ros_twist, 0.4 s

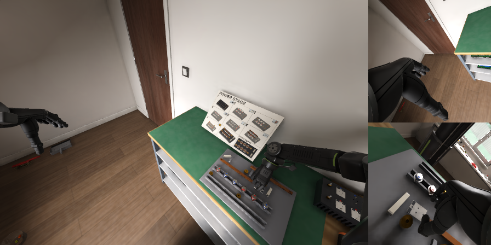R 345 -408 31, 0 0 -100, -62 78 0, 20, tips 14 17 91, 14 62 91, 5 37 62, -9 34 55, -18 33 50. L 425 331 403, 0 0 -100, -100 0 0, 81, tips 13 10 103, 18 -89 104, 3 -90 105, -11 -90 102, -24 -88 86. Base. Camera 137 -11 662, 75 -10 -65, -13 -99 0

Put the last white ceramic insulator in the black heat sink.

right_twist: {linear: {x: 0.003, y: -0.008, z: -0.049}, angular: {x: 0.00, y: 0.00, z: 0.08}}
right_gripper: {position: 0.020}
right_thumb: {thumb_x: 0.000, thumb_y: 0.000, thumb_z: 0.000}
right_index: {index_x: 0.000, index_y: 0.000, index_z: 0.000}
right_middle: {middle_x: 0.000, middle_y: 0.000, middle_z: 0.000}
right_ring: {ring_x: 0.000, ring_y: 0.000, ring_z: 0.000}
right_little: {little_x: 0.000, little_y: 0.000, little_z: 0.000}
left_twist: {linear: {x: 0.000, y: 0.000, z: 0.000}, angular: {x: 0.00, y: 0.00, z: 0.00}}
left_gripper: {position: 0.081}
left_thumb: {thumb_x: 0.000, thumb_y: 0.000, thumb_z: 0.000}
left_index: {index_x: 0.000, index_y: 0.000, index_z: 0.000}
left_middle: {middle_x: 0.000, middle_y: 0.000, middle_z: 0.000}
left_ring: {ring_x: 0.000, ring_y: 0.000, ring_z: 0.000}
left_little: {little_x: 0.000, little_y: 0.000, little_z: 0.000}
cmd_vel: {linear: {x: 0.000, y: 0.000}, angular: {z: 0.000}}
